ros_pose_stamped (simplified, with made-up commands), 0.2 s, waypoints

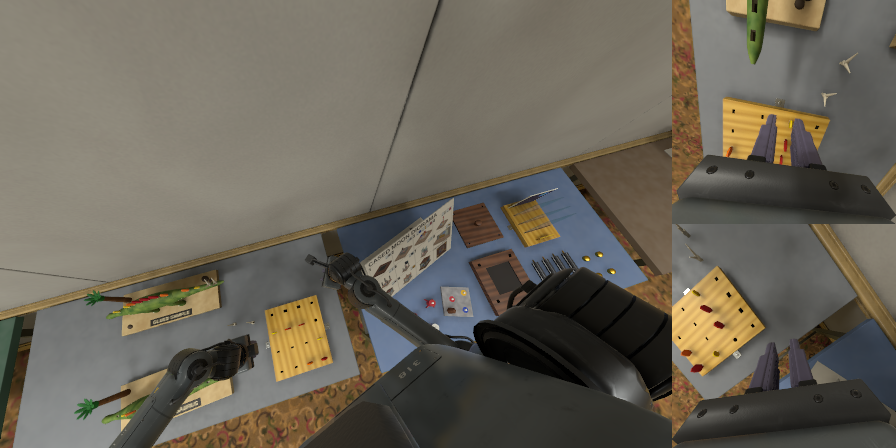R 324 -67 189, 21 21 -96, 71 -70 0, 18. L 266 274 125, 0 0 -100, 96 -28 -1, 23. Base. Camera 206 -31 996, 30 -20 -93, -56 -83 0
right_pose: {position: {x: 0.3239, y: -0.0670, z: 0.1887}, orientation: {x: -0.913, y: -0.380, z: -0.137, w: 0.059}}
right_gripper: {position: 0.0184}
left_pose: {position: {x: 0.2657, y: 0.2737, z: 0.1253}, orientation: {x: -0.800, y: -0.600, z: 0.000, w: 0.003}}
left_gripper: {position: 0.0233}
base: {forward: 0.0000, left: 0.0000, turn_left: 0.000}

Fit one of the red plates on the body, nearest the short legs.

right_pose: {position: {x: 0.3237, y: -0.0672, z: 0.1885}, orientation: {x: -0.913, y: -0.379, z: -0.139, w: 0.056}}
left_pose: {position: {x: 0.2595, y: 0.1875, z: 0.0967}, orientation: {x: -0.790, y: -0.613, z: -0.004, w: 0.003}}
base: {forward: 0.0001, left: 0.0005, turn_left: 0.000}
